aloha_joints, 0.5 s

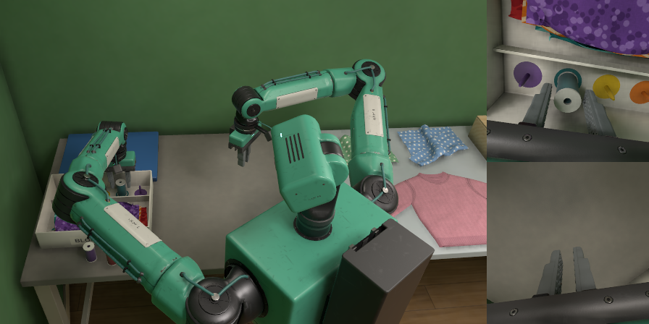R joints 116 46 -101 121 109 -88 54, 467 -174 203, 0 0 -100, -33 94 0, 15. L joints 100 14 -117 60 111 -74 7, 746 104 53, 1 0 -100, 57 82 0, 40. Torso joints 536. Base. Camera -329 563 1136, 55 -51 -66, -65 -76 5
[1.749, 0.239, -2.040, 1.051, 1.941, -1.289, 0.118, 0.37, 2.020, 0.797, -1.756, 2.110, 1.903, -1.531, 0.943, 0.13, 0.536, 0.000, 0.000, 0.000]

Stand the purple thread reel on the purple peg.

[1.769, 0.245, -2.027, 1.058, 1.944, -1.313, 0.121, 0.37, 2.020, 0.797, -1.756, 2.111, 1.903, -1.531, 0.943, 0.13, 0.536, 0.000, 0.000, 0.000]
